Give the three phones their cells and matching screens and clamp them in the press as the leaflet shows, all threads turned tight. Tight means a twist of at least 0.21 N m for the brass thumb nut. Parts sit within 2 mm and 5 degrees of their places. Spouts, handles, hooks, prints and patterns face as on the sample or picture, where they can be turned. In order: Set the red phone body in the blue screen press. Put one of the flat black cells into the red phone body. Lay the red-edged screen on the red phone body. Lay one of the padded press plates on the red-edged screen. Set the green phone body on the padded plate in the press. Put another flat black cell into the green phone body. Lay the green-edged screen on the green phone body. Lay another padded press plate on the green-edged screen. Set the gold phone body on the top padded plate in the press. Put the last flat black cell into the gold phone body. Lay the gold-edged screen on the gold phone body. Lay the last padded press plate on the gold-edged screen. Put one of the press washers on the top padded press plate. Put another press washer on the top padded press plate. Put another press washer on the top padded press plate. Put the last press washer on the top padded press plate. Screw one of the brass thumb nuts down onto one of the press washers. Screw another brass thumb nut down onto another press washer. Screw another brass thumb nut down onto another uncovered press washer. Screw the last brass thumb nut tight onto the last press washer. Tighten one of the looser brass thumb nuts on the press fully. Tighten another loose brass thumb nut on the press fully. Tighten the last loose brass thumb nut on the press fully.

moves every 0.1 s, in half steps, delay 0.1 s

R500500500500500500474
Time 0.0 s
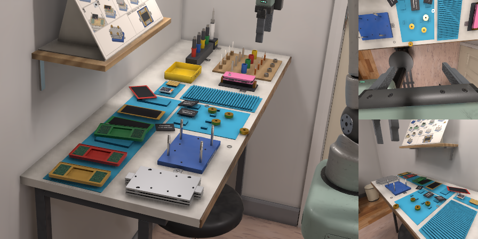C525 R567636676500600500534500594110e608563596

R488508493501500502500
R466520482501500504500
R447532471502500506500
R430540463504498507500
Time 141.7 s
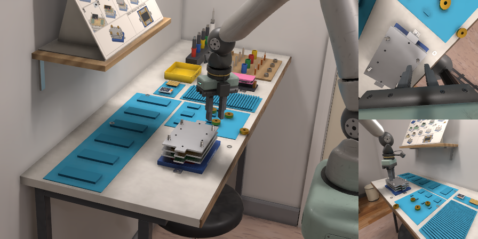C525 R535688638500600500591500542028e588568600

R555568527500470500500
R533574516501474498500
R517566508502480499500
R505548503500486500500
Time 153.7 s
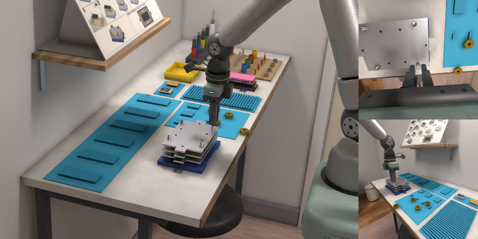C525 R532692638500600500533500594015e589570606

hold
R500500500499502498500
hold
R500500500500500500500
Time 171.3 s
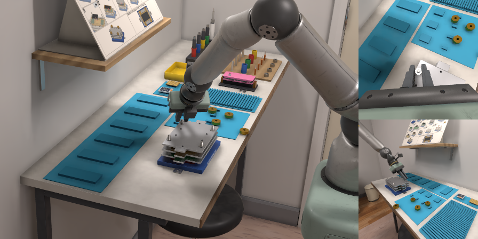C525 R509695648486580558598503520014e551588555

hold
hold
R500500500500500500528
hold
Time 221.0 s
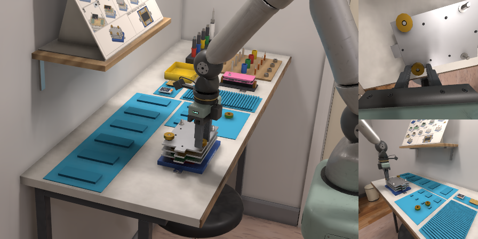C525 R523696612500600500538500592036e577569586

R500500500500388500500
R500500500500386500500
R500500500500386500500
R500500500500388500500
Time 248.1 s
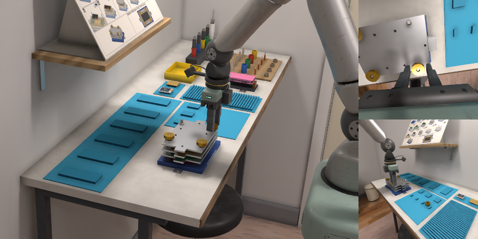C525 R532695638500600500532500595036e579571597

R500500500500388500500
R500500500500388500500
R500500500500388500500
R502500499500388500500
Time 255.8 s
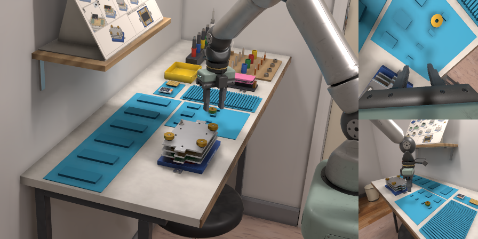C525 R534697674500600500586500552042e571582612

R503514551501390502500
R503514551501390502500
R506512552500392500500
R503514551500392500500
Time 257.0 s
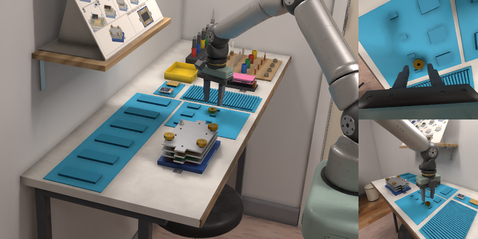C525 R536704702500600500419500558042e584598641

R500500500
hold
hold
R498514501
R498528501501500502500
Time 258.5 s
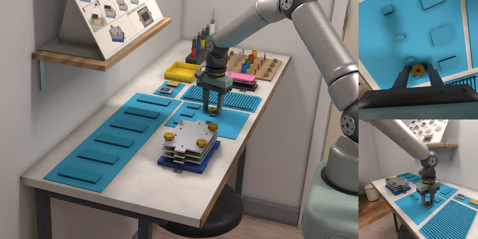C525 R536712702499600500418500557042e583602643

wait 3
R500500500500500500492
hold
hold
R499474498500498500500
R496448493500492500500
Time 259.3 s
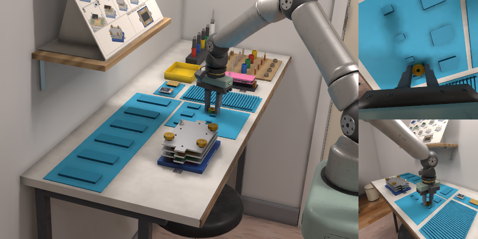C525 R536712702499600500418500557028e583602643

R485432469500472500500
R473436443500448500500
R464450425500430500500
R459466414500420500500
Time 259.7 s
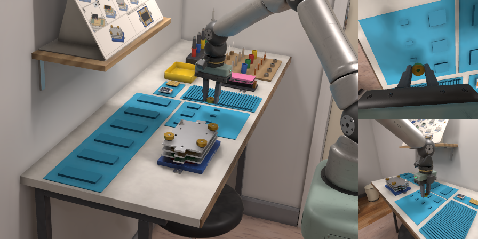C525 R533699695499600500408499538028e586593638

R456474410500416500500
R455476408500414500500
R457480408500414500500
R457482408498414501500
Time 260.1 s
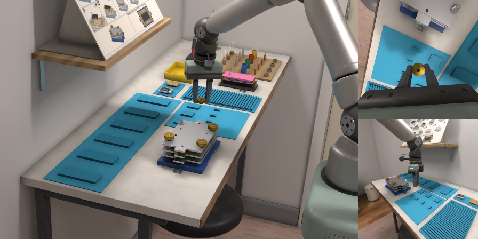C525 R523692675499600500403499476028e587586631

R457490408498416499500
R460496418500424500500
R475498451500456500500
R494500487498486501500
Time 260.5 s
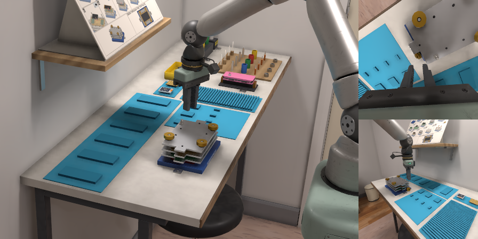C525 R514690656500600500437500423020e586583627

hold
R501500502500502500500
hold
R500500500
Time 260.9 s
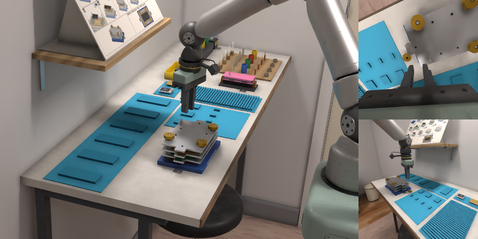C525 R513690654500600499441499419020e586584627

R501500502500502500522
R509502510500520500500
R521506523500544500500
R527522530500566500500
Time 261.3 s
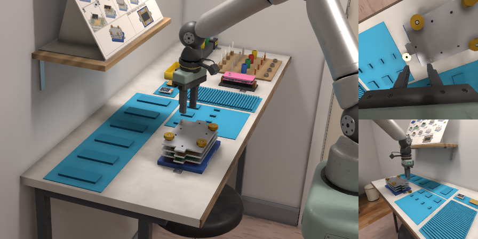C525 R514690655500600500436500423042e586583627

R524542529500580500500
R518552520500574500500
R512552513500558500500
R506542507500534500500
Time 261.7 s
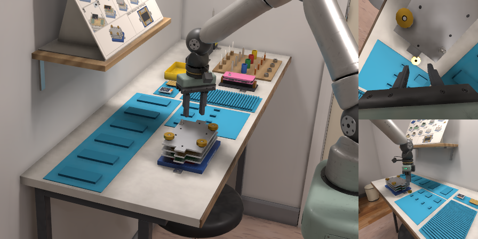C525 R519698661499600500406499467042e583585627

R503530503499514498500
R502516501
R500504500
hold
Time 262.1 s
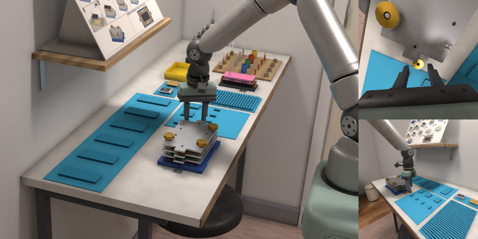C525 R520705662500600499402500483042e580588629

hold
hold
R500514500
R500528500502500501500
R500530500
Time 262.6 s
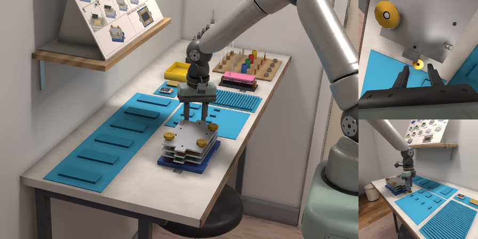C525 R520706662500600499402500482042e580588629

R500524500
R500520500
R500516500
hold
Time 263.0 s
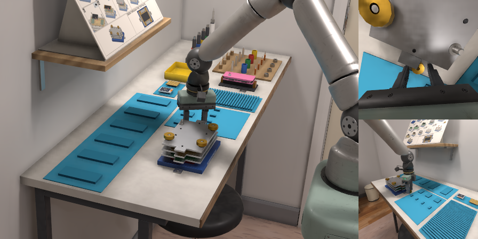C525 R520711662500600501402500482042e578590630

hold
hold
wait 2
R500500500500500500479
hold
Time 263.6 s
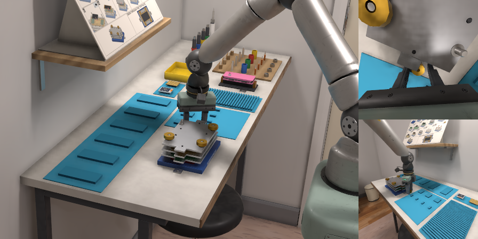C525 R520712662500600500402500482042e578591631

hold
hold
hold
R500500500500500500493
R500500500500500500504
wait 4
R500472500500498500500
R499440498500494500500
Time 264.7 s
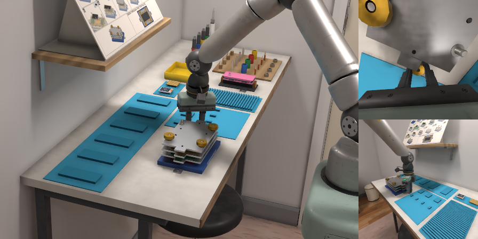C525 R520712662500600500402500482027e578591631

R496414493500474500500
R490406486500448500500
R477424467499422498500
R463456448499406498500
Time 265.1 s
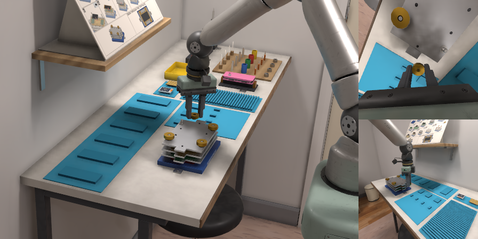C525 R519695660499600501408500462027e584584626

R458482443500410500500
R463498448500426500500
R476508465500448500500e496514516
R490514484498468501500e504516524
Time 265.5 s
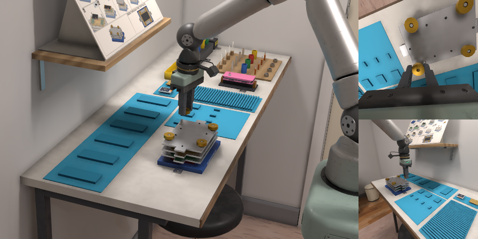C525 R511689648500600501450501413027e584583626

R499508498499486502500e507512517
Re504504507
R499500498500500500500
hold
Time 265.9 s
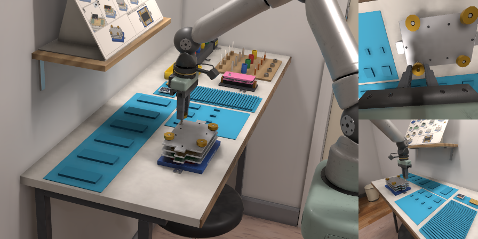C525 R509691646499600500463500407027e585585629

hold
hold
R500506500
R498512501e499510511
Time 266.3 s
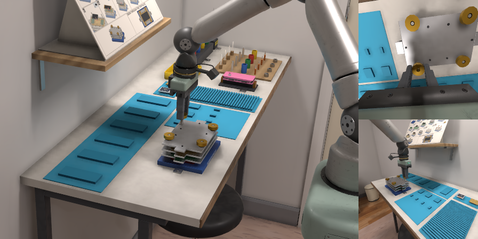C525 R509691646499600500463500407027e585586629

R498516501e500514516
R500516500500508500500e499512513
R500510500502548499500e492500494
R500502500500590500500e483488475
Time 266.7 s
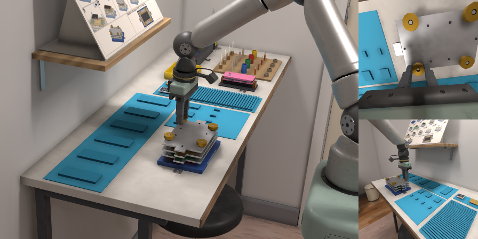C525 R509695646500600500457500410027e585588632

R500502500500608500500
R500502500500610500500
R500502500500612500500
R500502500500612500500
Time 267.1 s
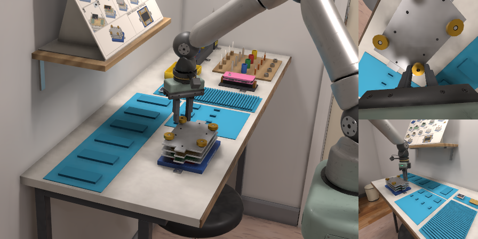C525 R509695646500600500405500470027e581585625

R500502500500612500500
R500502500500612500500
R500502500500612500500
R500502500500612500500
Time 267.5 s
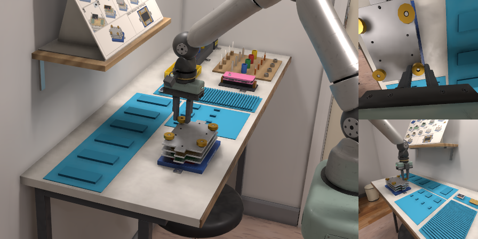C525 R509695646500600500415500552027e576582618

R500502500500612500500
R500502500500612500500
R500502500500612500500
R500502500500612500500
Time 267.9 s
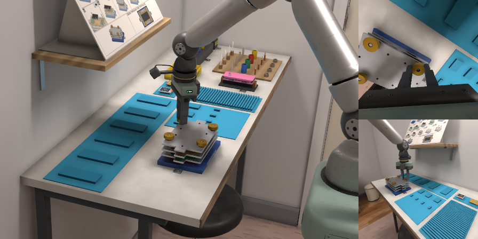C525 R509695646500600500484500599027e572581612

R500502500500612500500
R500502500500612500500
R500502500500612500500
R500502500500612500500
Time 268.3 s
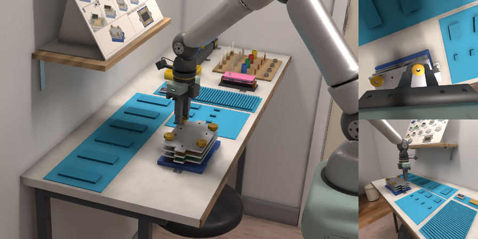C525 R509695646500600500564500577027e568581606

R500502500500612500500
R500502500501610502500
R500502500501610502500
R500502500500612500500
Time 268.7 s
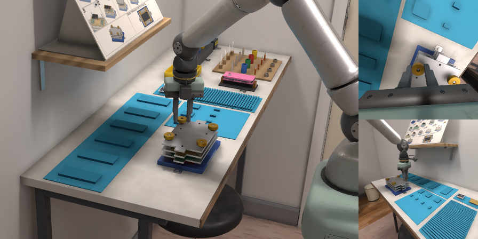C525 R509695646500600500600500502027e563581599

R500502500500612500500
R500502500501612502500
R500502500501612502500
R500502500500612500500
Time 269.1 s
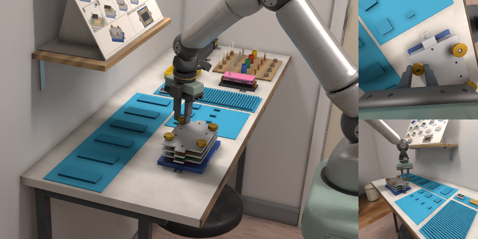C525 R509695646499600500567500426027e559582593

R500502500500612500500
R500502500500612500500
R500502500500612500500
R500502500500612500500
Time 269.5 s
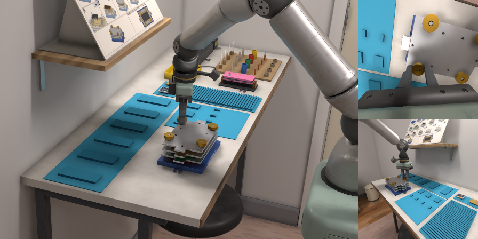C525 R509695646499600500487500401027e554585586

R500502500500612500500
R500502500500604500500e467526463
R500502500500564500500
R500502500500522500500
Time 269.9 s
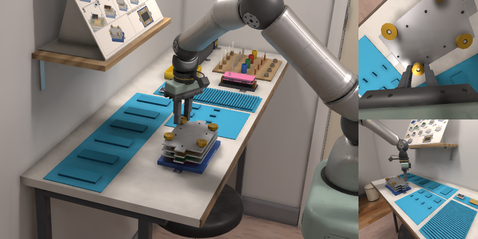C525 R509695646500600501421500439027e548589579

hold
hold
R500502500500500500510
R500502500500500500509
hold
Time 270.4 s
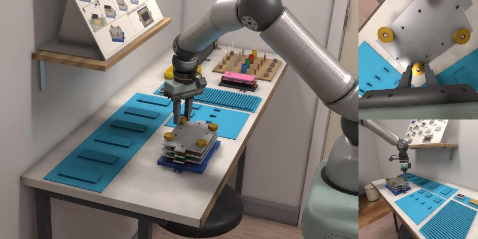C525 R509695646500600501418500442037e547590578

hold
R500500500500492500500
R500500500500452500500
R500500500500408500500
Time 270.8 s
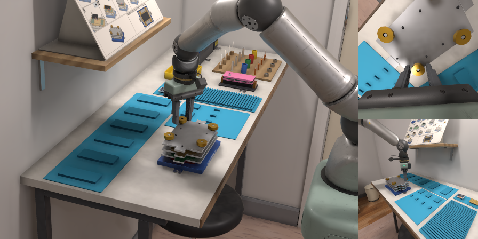C525 R509695646500600501420500440036e547590578

R500498500500390500500
R500498500500388500500
R500500500500388500500
R500500500500388500500
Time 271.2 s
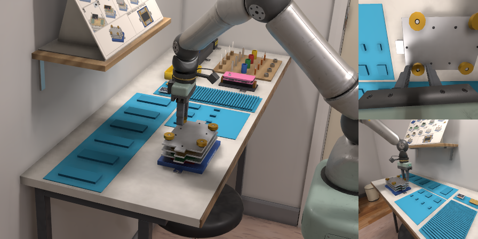C525 R509695646500600500484500401036e552586584

R500500500500386500500
R498500501500386500500
R500500500500388500500
R500500500500388500500
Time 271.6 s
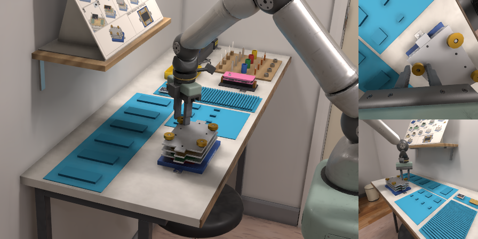C525 R509695646500600500565500424036e557583591

R500498500500388500500
R500500500500388500500
R500500500500388500500
R500500500500388500500
